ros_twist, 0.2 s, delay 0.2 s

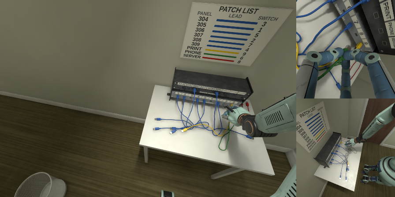R 517 -137 148, 71 -2 -70, 33 -87 36, 5, tips 0 -14 146, 3 2 141, -12 7 146. Base. Camera 47 226 758, 61 13 -78, 21 -98 0

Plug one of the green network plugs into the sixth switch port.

twist: {linear: {x: 0.046, y: 0.191, z: -0.037}, angular: {x: 0.03, y: 0.01, z: 0.02}}
gripper: {position: 0.000}
thumb: {thumb_x: 0.000, thumb_y: 0.000, thumb_z: 0.000}
index: {index_x: 0.000, index_y: 0.000, index_z: 0.000}
middle: {middle_x: 0.000, middle_y: 0.000, middle_z: 0.000}
cmd_vel: {linear: {x: 0.000, y: 0.000}, angular: {z: 0.00}}
